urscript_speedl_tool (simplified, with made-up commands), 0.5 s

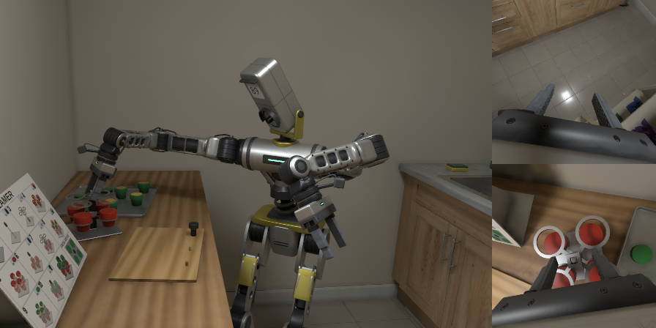R -510 472 1377, -35 91 -23, -56 0 83, 63. L 230 428 927, 49 81 -32, -55 0 -83, 72. Base. Camera 607, 1 24 97, 100 -4 0

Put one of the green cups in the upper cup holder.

right: speedl(in_tool([0.011, 0.000, -0.024, 0.00, 0.00, 0.01]), a=5)
right: rq_move(84)
left: speedl(in_tool([0.000, 0.000, 0.000, 0.00, 0.00, 0.00]), a=5)
left: rq_move(89)
set_base([0.000, 0.000, 0.000])
